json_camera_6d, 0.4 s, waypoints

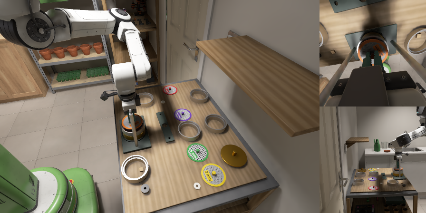R -123 53 750, 2 74 67, 25 65 -72, 12. Base. Camera 658, -2 -74 -67
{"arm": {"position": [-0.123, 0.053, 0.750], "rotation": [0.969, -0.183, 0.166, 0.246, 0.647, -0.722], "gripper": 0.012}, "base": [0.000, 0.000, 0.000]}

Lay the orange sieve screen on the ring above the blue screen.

{"arm": {"position": [-0.121, 0.066, 0.762], "rotation": [0.969, -0.182, 0.166, 0.246, 0.647, -0.722], "gripper": 0.000}, "base": [0.000, 0.000, 0.000]}
